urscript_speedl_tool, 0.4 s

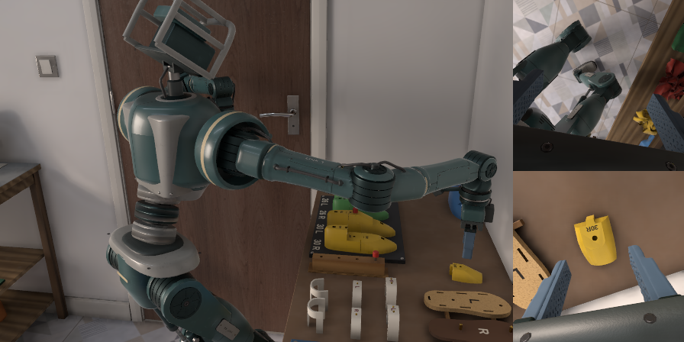R 485 632 1082, -1 100 1, 37 -1 93, 62. L -116 514 1493, 1 100 0, 99 -1 -12, 110. Base. Camera 716, -1 36 93, 100 4 0

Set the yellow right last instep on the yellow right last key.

speedl(in_tool([0.008, -0.009, 0.028, 0.02, -0.02, 0.00]), a=5) # right
rq_move(111) # right
speedl(in_tool([0.000, 0.000, 0.000, 0.00, 0.00, 0.00]), a=5) # left
rq_move(0) # left
set_base([0.000, 0.000, 0.000])
